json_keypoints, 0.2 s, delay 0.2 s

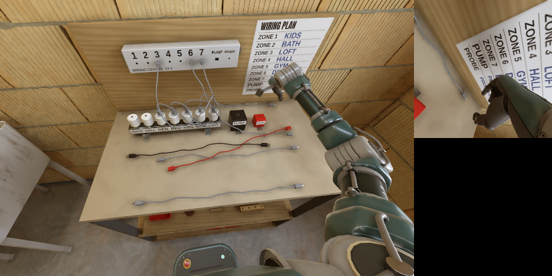R 698 -446 110, 7 -49 -87, 100 4 6, 29, tips 15 16 124, 15 77 126, 6 44 74, -10 40 66, -22 40 59. Base. Head -9 52. Camera 128 -17 583, 60 -9 -79, -15 -99 0
{"arm": {"points": [689.4, -388.0, 214.4, 673.2, -447.2, 108.4, 722.0, -445.3, 111.2], "thumb": [15.0, 16.5, 124.2], "index": [15.1, 77.0, 125.6], "middle": [6.4, 44.0, 73.8], "ring": [-10.0, 40.0, 65.9], "little": [-21.7, 39.5, 59.0]}, "base": [0.0, 0.0, 0.000], "head": [-0.152, 0.910]}

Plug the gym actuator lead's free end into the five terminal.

{"arm": {"points": [709.7, -433.4, 189.6, 683.8, -490.9, 84.5, 732.6, -495.8, 86.7], "thumb": [15.0, 16.7, 124.6], "index": [15.1, 76.7, 125.6], "middle": [6.4, 43.9, 73.3], "ring": [-10.1, 40.0, 65.8], "little": [-21.0, 39.6, 58.4]}, "head": [-0.153, 0.909]}
